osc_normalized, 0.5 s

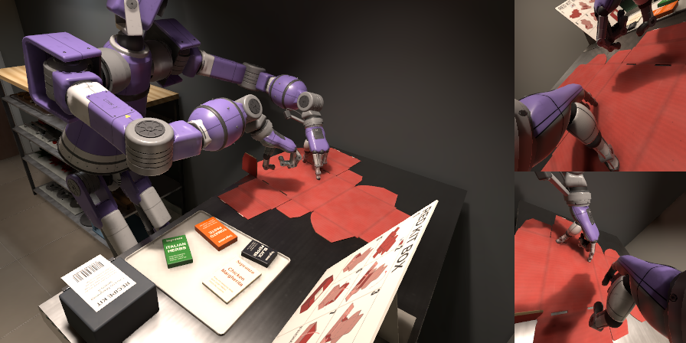R 514 102 69, 7 -1 -100, 82 57 6, 21, tips 16 21 106, 17 72 107, 6 44 74, -10 40 66. L 561 265 12, 2 0 -100, -68 74 -1, 72, tips 15 13 122, 15 -105 124, 6 -43 74, -10 -40 66. Base. Camera 818 -703 558, -37 78 -50, 89 46 5

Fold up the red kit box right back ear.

[0.373, -0.554, -0.192, 0.075, -0.003, -0.146, 0.55, 0.000, 0.000, 0.000, 0.000, 0.000, 0.000, 0.000, 0.000, 0.000, 0.000, 0.000, 0.000, 0.000, 0.000, 0.000, 0.000, 0.000, 0.000, -0.19, 0.007, -0.007, -0.007, 0.000, 0.000, 0.000, 0.000, 0.000, 0.000, 0.000, 0.000, 0.000, 0.000, 0.000, 0.000]
